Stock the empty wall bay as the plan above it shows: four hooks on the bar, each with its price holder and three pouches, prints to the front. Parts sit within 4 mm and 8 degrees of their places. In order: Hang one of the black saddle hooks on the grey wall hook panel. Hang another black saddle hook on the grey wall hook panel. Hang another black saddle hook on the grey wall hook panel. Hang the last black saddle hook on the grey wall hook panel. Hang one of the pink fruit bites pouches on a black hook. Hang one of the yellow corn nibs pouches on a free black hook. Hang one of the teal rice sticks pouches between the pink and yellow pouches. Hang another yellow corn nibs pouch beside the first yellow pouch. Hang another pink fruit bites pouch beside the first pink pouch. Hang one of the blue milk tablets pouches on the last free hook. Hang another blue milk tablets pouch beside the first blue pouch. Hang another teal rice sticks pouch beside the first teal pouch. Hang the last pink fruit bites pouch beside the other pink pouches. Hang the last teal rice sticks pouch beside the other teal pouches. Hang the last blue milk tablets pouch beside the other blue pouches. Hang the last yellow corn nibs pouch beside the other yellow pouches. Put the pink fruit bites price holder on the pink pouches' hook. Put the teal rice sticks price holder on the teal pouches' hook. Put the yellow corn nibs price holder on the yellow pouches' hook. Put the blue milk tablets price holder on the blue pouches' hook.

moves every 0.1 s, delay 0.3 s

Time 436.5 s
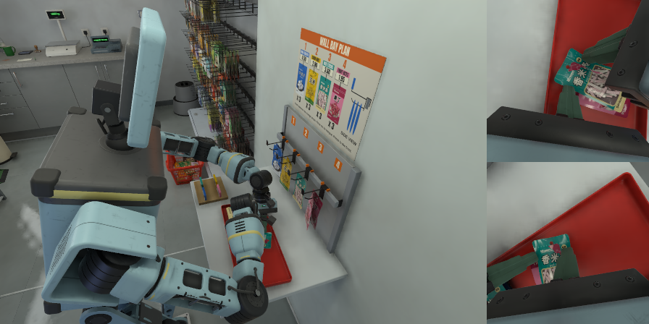C536 R518715404534594496488500401000e502670329 L520719421506589455401500486000e455661489

hold
hold
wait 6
R500503500
R500507500
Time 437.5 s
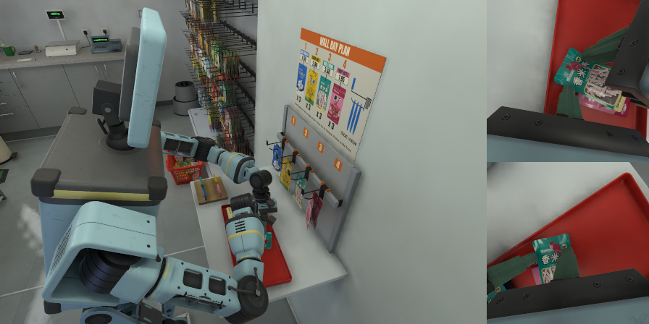C536 R518715404534594496488500401000e502670329 L520719421506589455401500486000e454661489

R500509500
R501508500
R501506500
R500505500
R501504500
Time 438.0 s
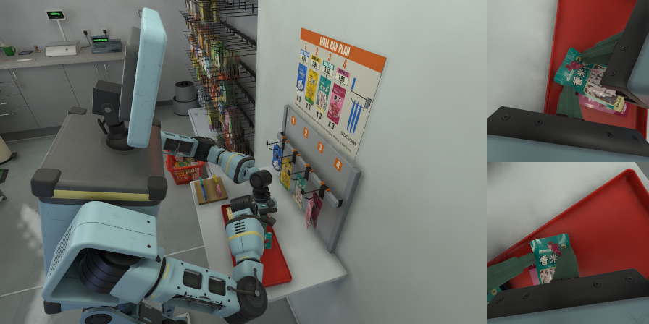C536 R518717404534594495488500401000e501671329 L520719421506589455401500486000e454661489

hold
R500503499
R500502497
R501502495
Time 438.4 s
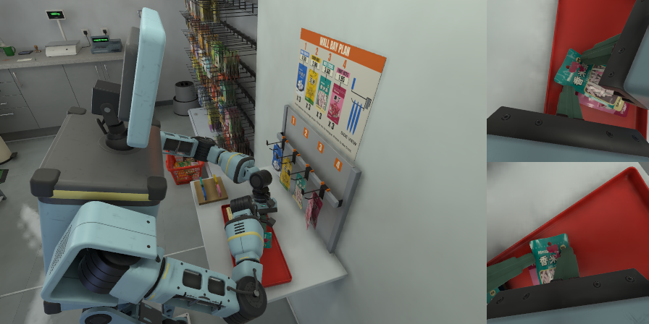C536 R518717404534594496488500401000e501671329 L520719421506589455401500486000e454661489

R501502493
R501503492
R501503491
R501503490
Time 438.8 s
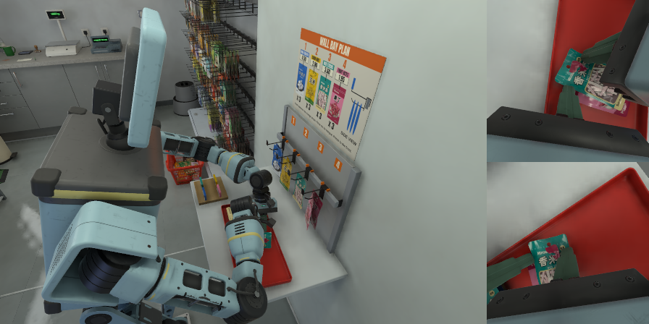C536 R518717403534594496488500401000e501671328 L521719421506589455401500486000e454661489

R500503490
R501503490
R501503490
R500503490
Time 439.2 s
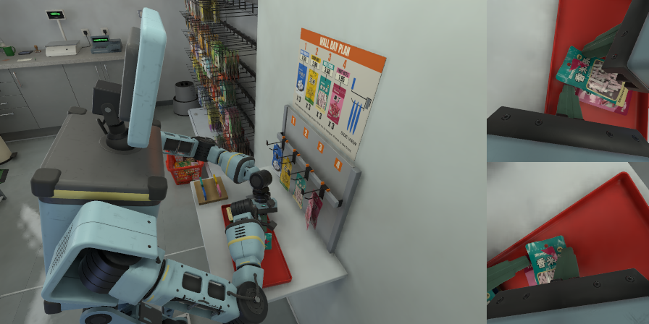C536 R519717400534594496488500401000e501671325 L521719421506589455401500486000e454661489

R500503491
R501503491
R501503492
hold
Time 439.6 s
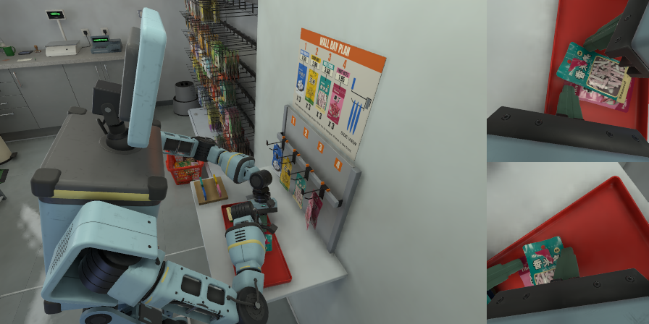C536 R519717397534594496488500401000e501671321 L521719421506589455401500486000e454661489

hold
R500503497
hold
hold
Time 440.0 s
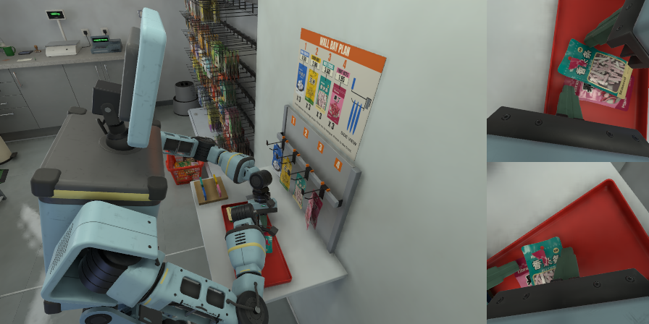C536 R519717395534594496488501401000e501671319 L521719421506589455401500486000e454661489

hold
hold
hold
hold
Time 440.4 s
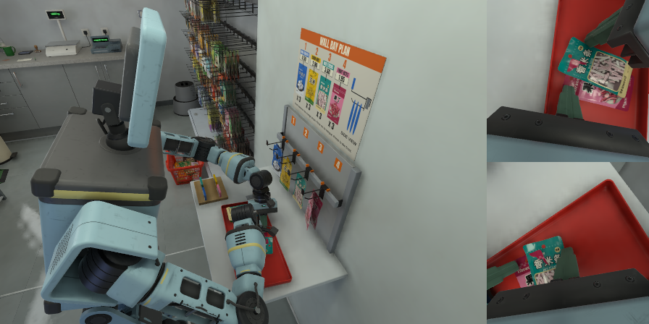C536 R519717395534594496488500401000e501671319 L521719421506589455401500486000e455661489

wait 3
R500500498
R500498498
R500494501
R500491504500501501500
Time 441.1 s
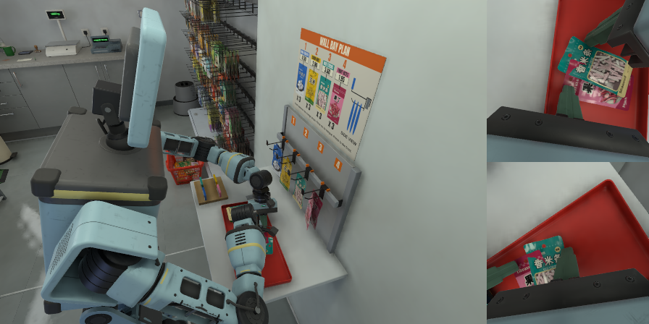C536 R519717394534594496488500401000e501671319 L521719421506589455401500486000e454661489

R500493509
R499498513
R498503512 L499504501
R499505508
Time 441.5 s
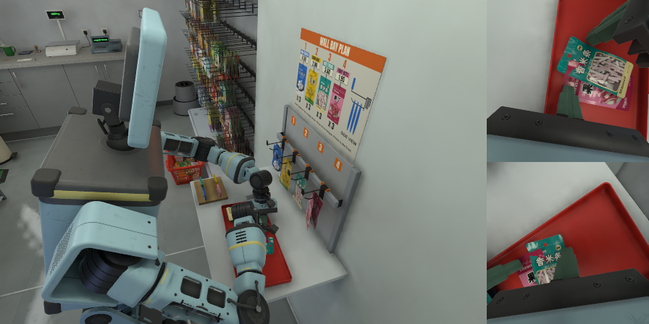C536 R519715395533594496487500401000e502670320 L521719421506589455401500486000e455661489

R500506505
R500505502
R500503500
hold
